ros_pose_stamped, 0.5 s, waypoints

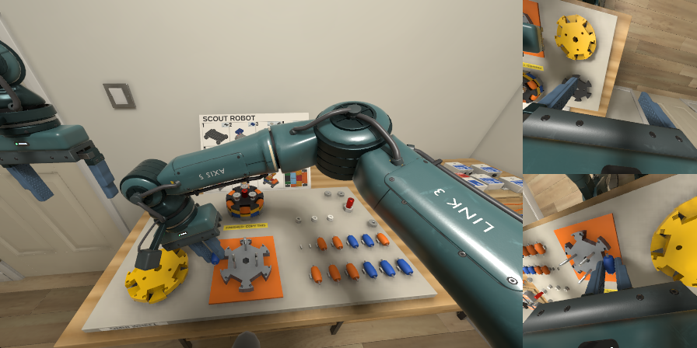R 357 82 70, -1 -35 -94, 0 94 -35, 19. L 402 322 221, 0 0 -100, 0 100 0, 110. Base. Head -4 32. Camera 119 -6 425, 84 -6 -53, -7 -100 0
right_pose: {position: {x: 0.3571, y: 0.0820, z: 0.0696}, orientation: {x: -0.001, y: -0.984, z: 0.176, w: 0.003}}
right_gripper: {position: 0.0185}
left_pose: {position: {x: 0.4021, y: 0.3218, z: 0.2215}, orientation: {x: 0.001, y: -1.000, z: 0.000, w: 0.000}}
left_gripper: {position: 0.1100}
base: {forward: 0.0000, left: 0.0000, turn_left: 0.000}
head: {pan: -0.069, tilt: 0.561}

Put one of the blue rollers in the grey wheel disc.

right_pose: {position: {x: 0.3581, y: 0.0812, z: 0.0637}, orientation: {x: 0.000, y: -0.985, z: 0.175, w: 0.002}}
right_gripper: {position: 0.0097}
left_pose: {position: {x: 0.4020, y: 0.3219, z: 0.2218}, orientation: {x: 0.001, y: -1.000, z: 0.000, w: 0.000}}
base: {forward: -0.0002, left: 0.0001, turn_left: 0.000}
head: {pan: -0.067, tilt: 0.564}
